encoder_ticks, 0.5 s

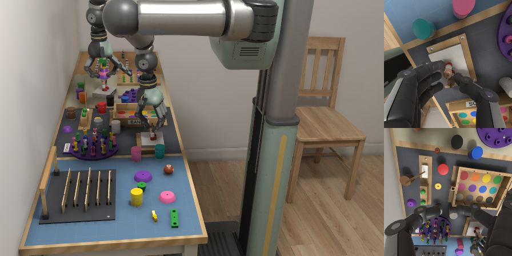R joints 108 41 -119 106 -72 11 -38, 504 -238 173, -5 -1 -100, -98 -19 5, 23, tips 0 -21 129, 23 101 131, 0 20 130, -23 101 131. L joints 93 7 -114 116 -66 -3 -8, 331 1 79, -9 1 -100, 91 -42 -8, 20, tips 0 18 145, 23 -15 145, 0 -19 147, -23 -15 145. Torso joints 785. Base. Camera 421 1310 723, -16 -88 -44, -99 15 5
3279,2512,696,3251,1229,2173,1615,23,0,-21,129,23,101,131,0,20,130,-23,101,131,3101,2126,747,3369,1295,2011,1961,20,0,18,145,23,-15,145,0,-19,147,-23,-15,145,785,0,0,2048

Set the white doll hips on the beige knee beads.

3250,2440,672,3020,1224,2236,1462,23,0,-21,128,23,104,128,0,19,130,-23,103,129,3168,2248,760,3504,1277,2012,1968,22,0,20,145,23,-19,146,0,-19,147,-23,-17,146,785,0,0,2048
